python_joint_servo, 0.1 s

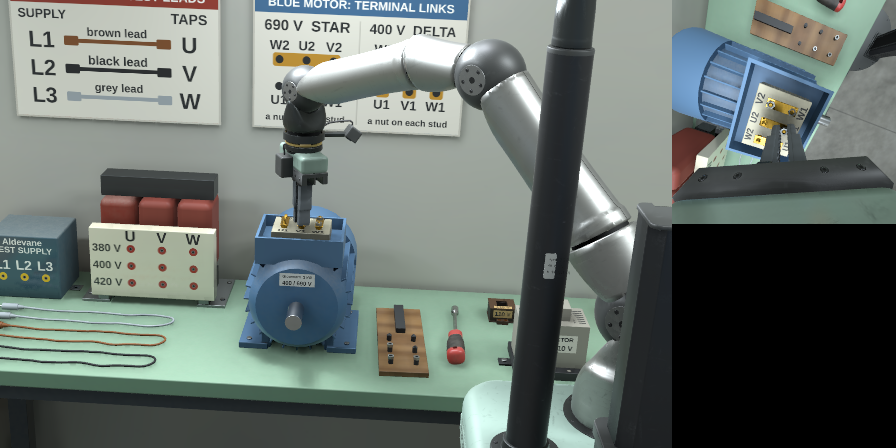R joints -54 37 -3 71 2 72 -65, 411 489 243, 0 0 -100, -90 -44 0, 9. Torso joints 513. Camera -1182 352 800, 94 5 -34, 6 -100 4
arm.servo_j([-0.947, 0.648, -0.045, 1.243, 0.032, 1.249, -1.131])
arm.gripper.move(0.009)
torso.move(0.513)

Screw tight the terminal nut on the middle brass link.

arm.servo_j([-1.005, 0.649, -0.143, 1.248, 0.093, 1.248, -0.656])
arm.gripper.move(0.000)
